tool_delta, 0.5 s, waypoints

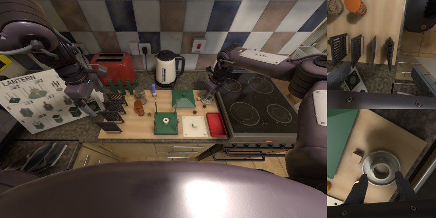R 303 557 466, 0 100 0, 85 0 53, 49. L -270 360 268, 0 100 0, -1 0 -100, 110. Base. Head 0 57. Camera 628, 0 84 54, 100 0 0

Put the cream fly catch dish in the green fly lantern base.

R500500508500500504500 L500499500500501499500 B500500500 E501500
